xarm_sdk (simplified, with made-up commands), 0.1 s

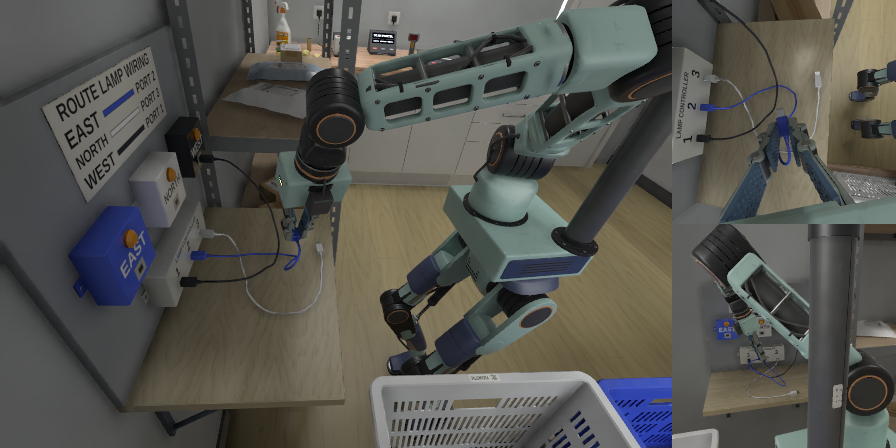R 516 103 1030, 14 -35 -93, -97 -23 -6, 15. Base. Camera 548 580 1426, -17 -76 -62, -98 16 7
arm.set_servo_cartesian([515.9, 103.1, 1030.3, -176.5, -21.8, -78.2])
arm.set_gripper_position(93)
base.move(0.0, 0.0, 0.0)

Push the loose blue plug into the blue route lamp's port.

arm.set_servo_cartesian([539.3, 126.0, 1042.3, -176.0, -21.6, -65.8])
arm.set_gripper_position(1)
base.move(0.1, 0.0, 0.0)
